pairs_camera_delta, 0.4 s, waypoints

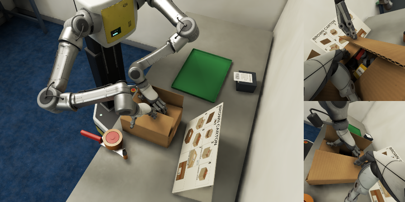R -53 93 1185, -7 65 76, 80 -42 43, 104, tips 9 -10 133, 24 108 136, 7 115 135, -12 113 131. L -11 37 1339, 0 59 81, -76 -52 38, 104, tips 6 40 114, 25 -142 112, 7 -142 114, -12 -143 109. Base. Camera 1992, -1 -60 -80

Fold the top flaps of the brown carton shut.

R: position x=-2 y=+4 z=+26 rotation rx=+3.8 ry=+8.2 rz=+2.6 thumb thumb_x=+0 thumb_y=+0 thumb_z=+0 index index_x=+2 index_y=+10 index_z=-3 middle middle_x=+0 middle_y=-1 middle_z=+0 ring ring_x=+0 ring_y=+0 ring_z=+1 | L: position x=-1 y=+2 z=+5 rotation rx=-0.6 ry=+0.3 rz=-0.6 thumb thumb_x=+0 thumb_y=+0 thumb_z=-1 index index_x=+0 index_y=+0 index_z=+0 middle middle_x=-1 middle_y=+0 middle_z=+0 ring ring_x=+0 ring_y=+1 ring_z=+0 | base forward=+0 left=+0 turn_left=+0.0
